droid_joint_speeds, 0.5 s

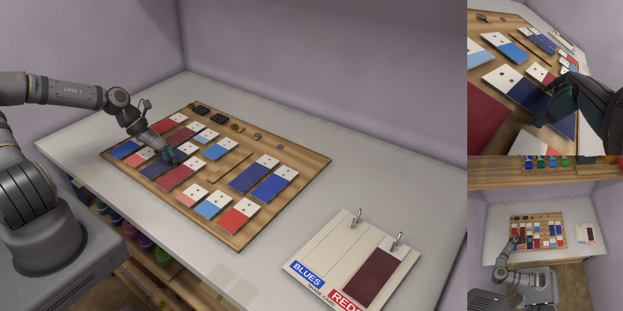R joints -86 60 -71 114 22 49 105, 436 68 25, 22 -2 -98, -3 -100 1, 41, tips 13 3 105, 13 76 105, 5 37 63. Torso joints 514. Base. Camera -22 -612 651, 58 53 -62, 65 -76 -4

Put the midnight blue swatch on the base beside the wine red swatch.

[0.00, 0.00, 0.00, 0.00, 0.00, 0.00, 0.00, 0.61, 0.000, 0.016, 0.000, 0.000, -0.010, 0.000, 0.000, 0.000, 0.000, 0.000, 0.000, 0.000, 0.000]
